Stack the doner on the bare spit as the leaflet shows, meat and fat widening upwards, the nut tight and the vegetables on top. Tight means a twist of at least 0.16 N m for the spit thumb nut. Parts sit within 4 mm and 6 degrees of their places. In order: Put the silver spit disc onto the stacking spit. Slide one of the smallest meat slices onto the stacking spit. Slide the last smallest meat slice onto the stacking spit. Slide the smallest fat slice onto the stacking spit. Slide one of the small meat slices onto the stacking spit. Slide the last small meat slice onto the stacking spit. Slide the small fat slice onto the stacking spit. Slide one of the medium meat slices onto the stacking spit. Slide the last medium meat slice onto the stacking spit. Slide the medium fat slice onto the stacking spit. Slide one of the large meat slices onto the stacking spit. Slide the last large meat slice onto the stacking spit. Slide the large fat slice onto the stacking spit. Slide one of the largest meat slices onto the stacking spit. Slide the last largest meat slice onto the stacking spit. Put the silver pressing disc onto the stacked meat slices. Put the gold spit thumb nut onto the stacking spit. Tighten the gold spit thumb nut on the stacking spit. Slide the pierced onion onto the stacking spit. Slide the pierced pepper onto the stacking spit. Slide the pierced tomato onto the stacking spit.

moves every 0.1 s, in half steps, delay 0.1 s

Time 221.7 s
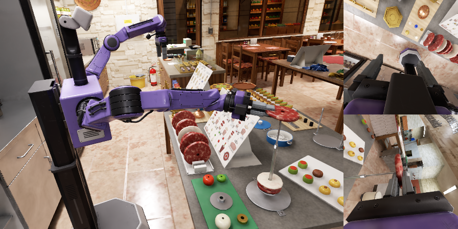C525 R582583420592511463510401496013e462559395 L478566620500600500539500408094e406535584

hold
R500498500498500499500
hold
hold
R499512502
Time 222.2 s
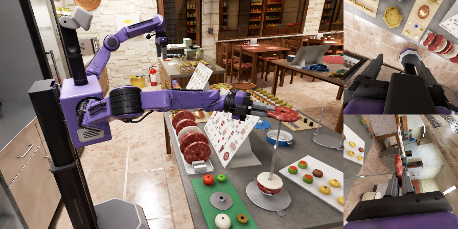C525 R582583420592511463510401496013e462559395 L478566620500600500539500408094e406535584

R497526500501500498500
R499546502
R500562500
R503586500
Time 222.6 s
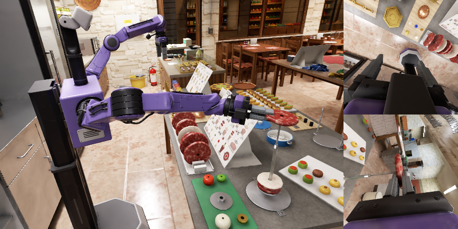C525 R581589420592510463509401496013e463560395 L478566620500600500539500408094e406535584

R504606498
R504612498
R503606500
R500582500
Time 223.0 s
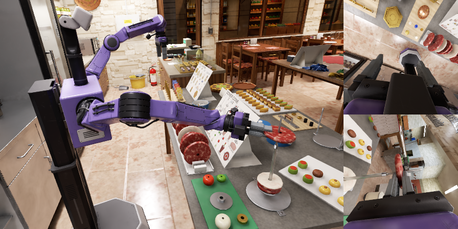C525 R582606420592510463509401496013e468564397 L478566620500600500539500408094e406535584

R500562500
R500548500
R500554500
R502568501
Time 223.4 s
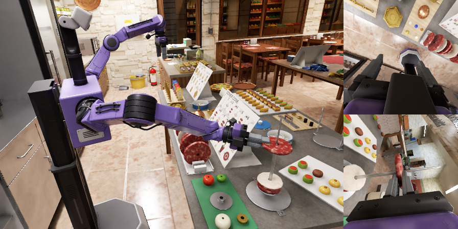C525 R582618420592510463509400496013e472568401 L477566620500600500538500408094e406535584

R500588500e528536523
R500612500e535550530
R502624501
R502614501
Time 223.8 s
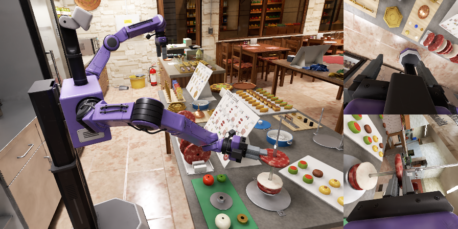C525 R581632420592510463509400496013e476572404 L478566620500600500539500408094e406535584

R502598501
R500572500
R500552500499498502514
R500530500499498502505
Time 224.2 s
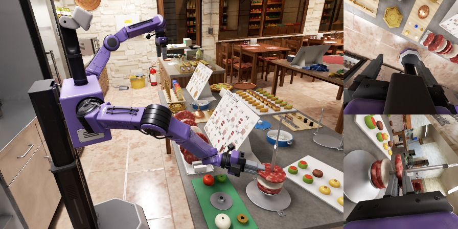C525 R581649420592510463509400496018e481581411 L478566620500600500538500408094e406535584

hold
hold
hold
hold
hold
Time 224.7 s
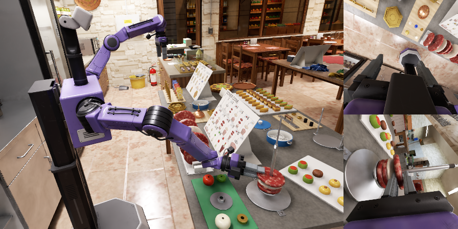C525 R582651420593510463510401496019e482583412 L478566620500600500539500408094e406535584

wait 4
R485496507
R469492512
R452482522503502500500
R444468526506504502500
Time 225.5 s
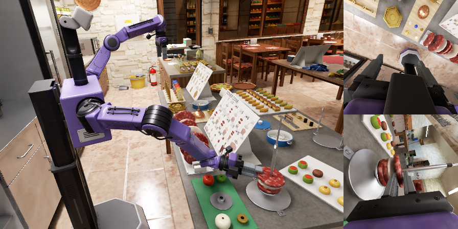C525 R579651421593511464510401496019e481582411 L478566620500600500539500408094e406535584

R448436534512506504500
R454404538517508507500
R458388544522510511500
R457388552528512513500
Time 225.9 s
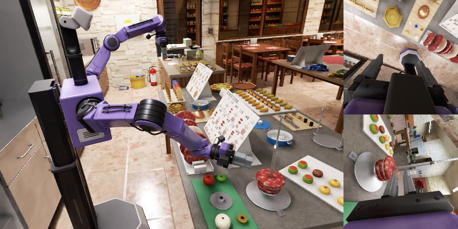C525 R570640427591516461513401489018e477574406 L478566620500600500539500408094e406535584

R448402564533514516500
R440424575536518519500
R432452586539518521500
R424476593539518521500
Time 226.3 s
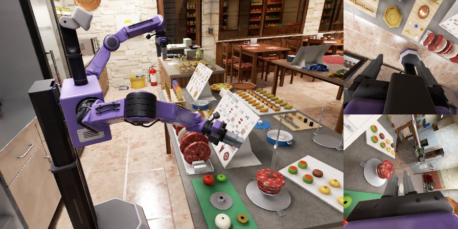C525 R561624437585533459520407469018e471565401 L478566620500600500539500408094e406535584

R422496596541518522500
R422506596541520522500
R422510599541520522500
R421510601542518521500
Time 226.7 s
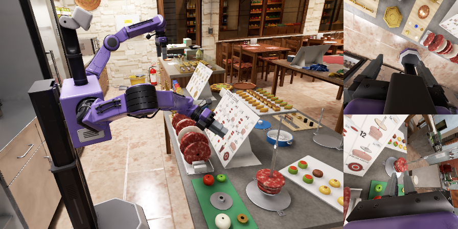C525 R548623454575552460527420446018e472561406 L478566620500600500539500408094e406535584

R421510601542518521500
R419508600542518521500e519508529
R419508600541518522500
R420508602541518522500
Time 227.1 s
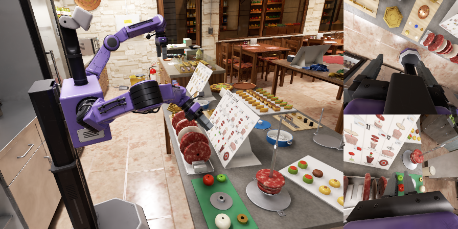C525 R534624471564569468528439426018e475560411 L478566620500600500539500408094e406535584

R420508602542518524500
R420508602542518524500
R420508602543518522500
R419508604542518521500
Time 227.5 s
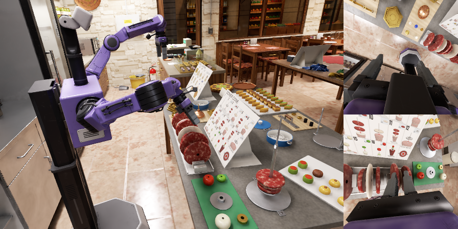C525 R521625488552583480526462411018e478562417 L478566620500600500539500408094e406535584

R420506605542518521500
R423508602541518522500
R437520593537516520500
R455538578531512518500
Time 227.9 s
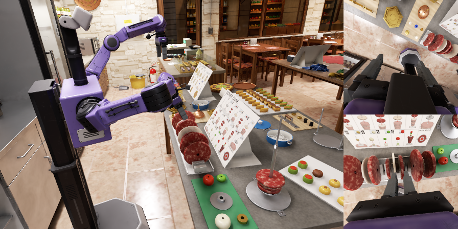C525 R507626505540592496519487403018e482565423 L478566620500600500539500408094e406535584

R481552553522508511500
R500558530
R512548511
R510532503
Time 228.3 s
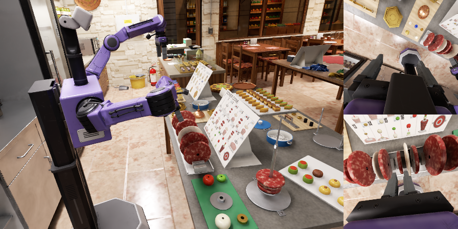C525 R504636514534594505514500401018e485573428 L478566620500600500539500408094e406535584

R506516502
hold
hold
hold
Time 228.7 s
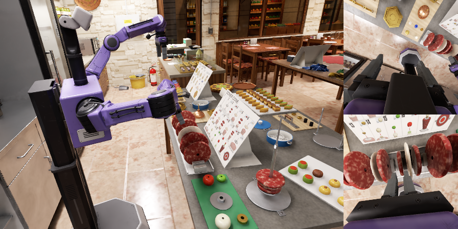C525 R505638514534594505514500401018e485574428 L478566620500600500539500408094e406535584

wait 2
R503508500
R508520499
R517542500
R523560502
R526572505
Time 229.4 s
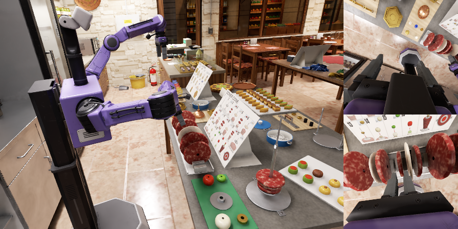C525 R507642514534594505514500401018e486577429 L478566620500600500539500408094e406535584

R526572505
R520560503
R516542502
R507524500
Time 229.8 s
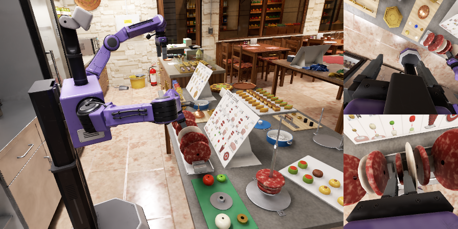C525 R511653515534594505514500401018e487581431 L478566620500600500539500408094e406535584

R503510500
hold
R500500500500500500481
hold
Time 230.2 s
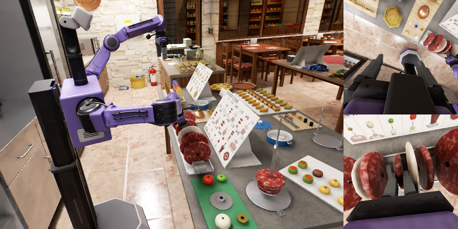C525 R512656515534594505514500401018e487583431 L478566620500600500539500408094e406535584

R500500500
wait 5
R502500501
hold
hold
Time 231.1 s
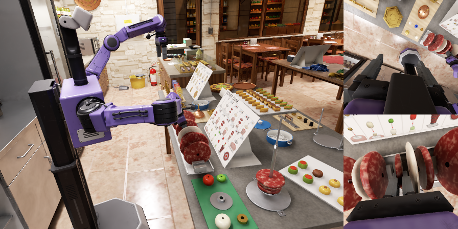C525 R512656515534594505514500401013e487583431 L478566620500600500539500408094e406535584

hold
R500486500
R500466500
R503434500
R503406500
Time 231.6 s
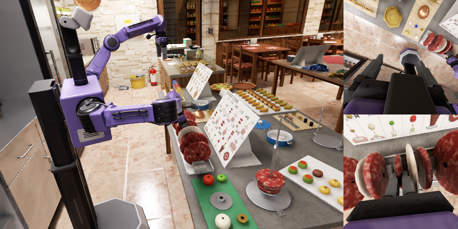C525 R512653515534594505514500401013e487582431 L478566620500600500539500408094e406535584

R506380502e490450490
R507366500e488446493
R511360498
R516362492496498499500
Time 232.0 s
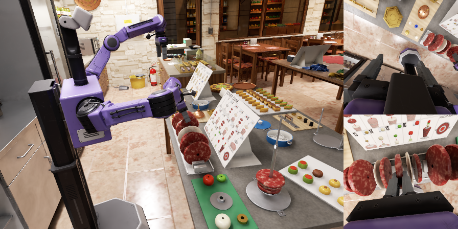C525 R513630515534594505514500401013e485572429 L478566620500600500539500408094e406535584

R528378471486494492500
R542402446475490487500
R553430425466486482500
R558446414460484480500
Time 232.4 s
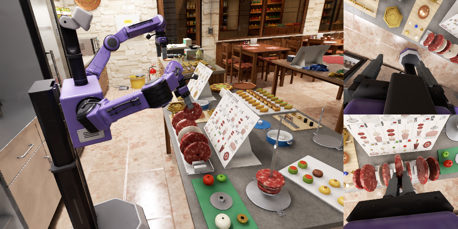C525 R518613510538592498518491402013e482563428 L478566620500600500539500408094e406535584

R561458411458482479500
R562460409458482479500
R562460409458482479500
R561458411457482478500
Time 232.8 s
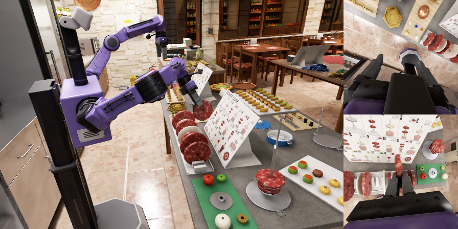C525 R529605495550585482526466410013e478556425 L478566620500600500538500408094e406535584

R561458411458482476500
R561458411458482476500
R561458411458482479500
R562458412458482479500
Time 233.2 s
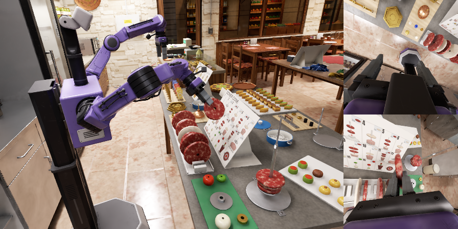C525 R540597478564570468529439426013e472550419 L478566620500600500539500408094e406535584

R561456413458482479500
R560456415458482476500
R560456415457482478500
R560456415457482478500
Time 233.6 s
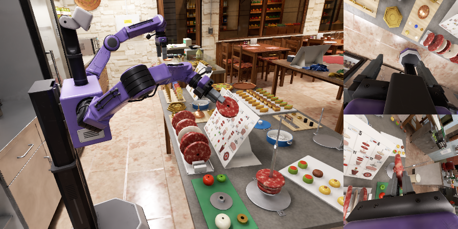C525 R549591465574554461527422443013e469549414 L478566620500600500539500408094e406535584

R560456415458482479500e482512454
R560456415459482478500
R562458412459482478500
R566460407459482478500
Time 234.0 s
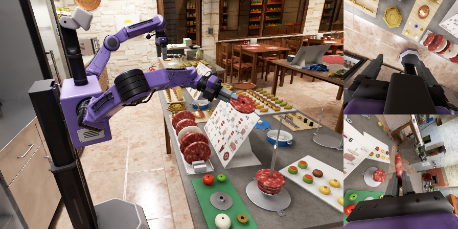C525 R560583450584535458521408467013e466550407 L478566620500600500539500408094e406535584

R572468399464484481500
R576478392469486485500
R578490391477490488500
R573500397480492490500
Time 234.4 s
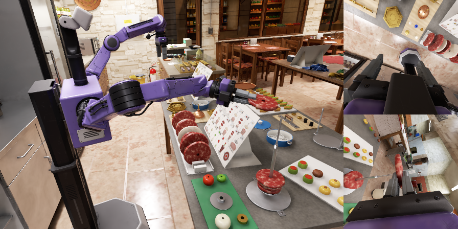C525 R572578433590517461514402488013e463555398 L478566620500600500539500408094e406535584

R555518421486494492500
R533532452
R514536478
R505526494
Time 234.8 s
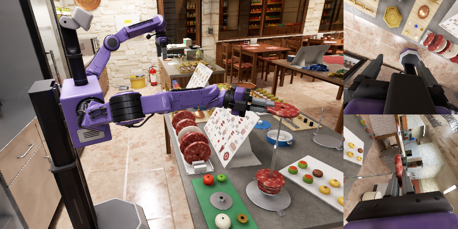C525 R582581420592511463510401496013e463562393 L478566620500600500539500408094e406535584

R500514500
hold
hold
hold
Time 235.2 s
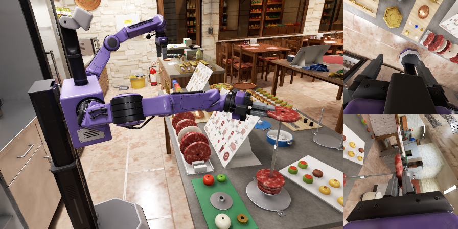C525 R582584420592511463510401496013e463563393 L478566620500600500539500408094e406535584

hold
hold
hold
R498498499
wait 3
R497508500
R496520502498500499500
R496542502
R497560500
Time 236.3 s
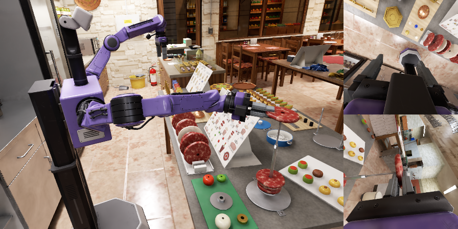C525 R581585420592510463510401496013e463563393 L478566620500600500539500408094e406535584

R501582498
R505600496
R505608496
R504608498
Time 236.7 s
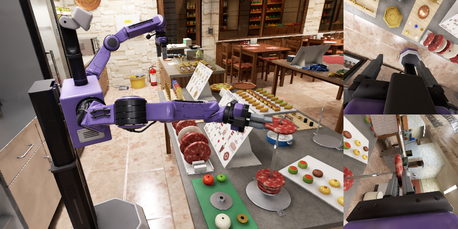C525 R582597420592510463509401496013e466566394 L478566620500600500539500408094e406535584

R500588500
R500566500
R499546502
R498546499
